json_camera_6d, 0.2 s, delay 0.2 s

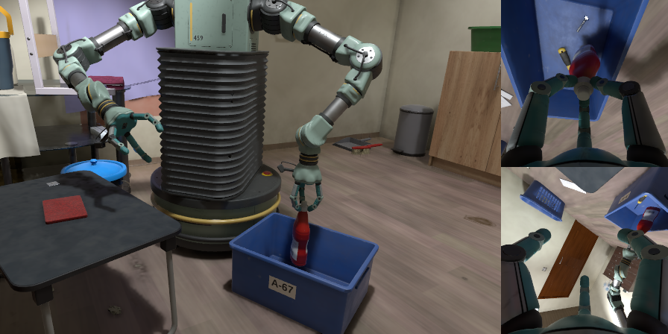R -294 -58 1016, 71 63 -32, 57 -23 79, 109, tips 0 -63 147, 54 31 147, -54 32 147. L 175 128 1209, -5 95 32, -10 -32 94, 23, tips 0 18 145, 18 -10 146, -17 -10 146. Camera 775, 4 -95 -31
{"right": {"position": [-0.294, -0.058, 1.016], "rotation": [-0.425, 0.739, 0.523, 0.566, -0.234, 0.791], "gripper": 0.109, "thumb": [0.000, -0.063, 0.147], "index": [0.054, 0.031, 0.147], "middle": [-0.054, 0.032, 0.147]}, "left": {"position": [0.175, 0.128, 1.209], "rotation": [-0.994, -0.013, -0.109, -0.099, -0.321, 0.942], "gripper": 0.023, "thumb": [0.000, 0.018, 0.145], "index": [0.018, -0.010, 0.146], "middle": [-0.017, -0.010, 0.146]}}

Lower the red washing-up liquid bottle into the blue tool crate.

{"right": {"position": [-0.294, -0.058, 1.016], "rotation": [-0.424, 0.740, 0.522, 0.565, -0.235, 0.791], "gripper": 0.110, "thumb": [0.000, -0.064, 0.147], "index": [0.054, 0.031, 0.147], "middle": [-0.054, 0.032, 0.147]}, "left": {"position": [0.173, 0.177, 1.225], "rotation": [-0.994, -0.014, -0.110, -0.100, -0.318, 0.943], "gripper": 0.008, "thumb": [0.000, -0.008, 0.130], "index": [-0.017, 0.010, 0.118], "middle": [0.016, 0.009, 0.120]}}
